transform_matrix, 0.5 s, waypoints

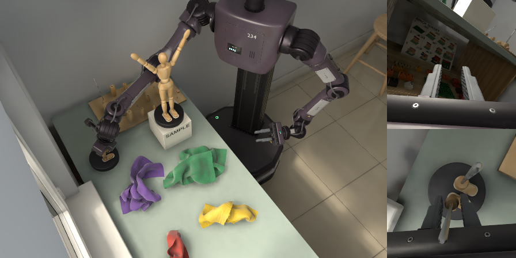R 691 -367 840, 1 -38 -93, -100 -1 -1, 26. L 192 150 633, 64 -76 12, -72 -54 43, 30. Base. Camera 1274 391 2207, -51 -28 -82, -46 89 -2
right matrix: 0.010 -1.000 0.012 0.691 -0.927 -0.014 -0.375 -0.367 0.376 -0.007 -0.927 0.840; gripper: 0.026
left matrix: 0.262 -0.724 0.638 0.192 0.357 -0.541 -0.762 0.150 0.897 0.427 0.116 0.633; gripper: 0.030
base: 0.000 0.000 0.000

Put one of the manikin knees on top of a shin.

right matrix: 0.025 -0.997 0.068 0.697 -0.920 -0.049 -0.389 -0.362 0.391 -0.053 -0.919 1.019
left matrix: 0.262 -0.724 0.638 0.192 0.356 -0.542 -0.762 0.150 0.897 0.427 0.115 0.633
